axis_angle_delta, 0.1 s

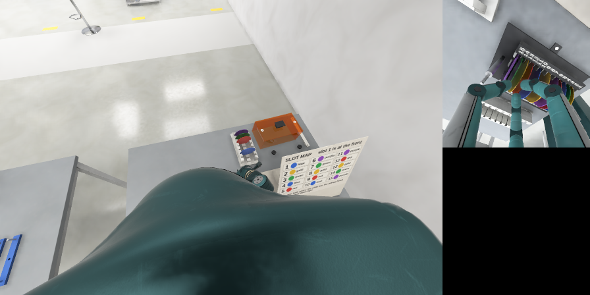R 248 -166 933, 4 17 -98, -100 4 -4, 19, tips 0 -19 152, 15 9 152, -15 9 152. Base. Camera 91 -17 1720, 44 -13 -89, -28 -96 0

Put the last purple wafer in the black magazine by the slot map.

position: 2.7 -2.2 2.2; rotation: -0.97 0.25 0.01 1.8; gripper: 2.1; thumb: 0.0 0.0 0.0; index: 0.1 0.0 0.0; middle: 0.0 0.0 0.0
base: 0.0 0.0 0.0
